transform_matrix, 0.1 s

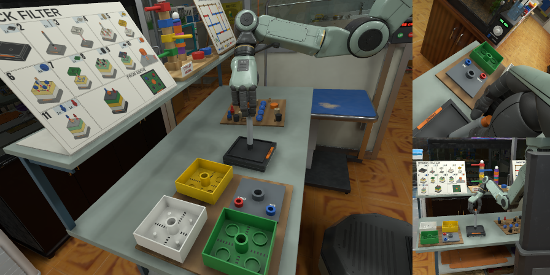R 577 283 186, 2 -9 -100, -27 96 -9, 12, tips 20 41 148, 30 70 150, 8 73 149, -13 48 74. Base. Camera 316 914 494, 50 -70 -50, -85 -52 -12
matrix: -0.963 -0.267 0.023 0.577 -0.268 0.959 -0.086 0.283 0.001 -0.090 -0.996 0.186; gripper: 0.012; thumb: 0.020 0.041 0.148; index: 0.030 0.070 0.150; middle: 0.008 0.073 0.149; ring: -0.013 0.048 0.074
base: 0.000 0.000 0.000

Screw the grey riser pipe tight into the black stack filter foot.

matrix: -0.996 0.086 -0.005 0.578 0.086 0.993 -0.084 0.284 -0.002 -0.084 -0.996 0.186; gripper: 0.000; thumb: 0.021 0.052 0.145; index: 0.029 0.065 0.148; middle: 0.008 0.067 0.147; ring: -0.013 0.049 0.071
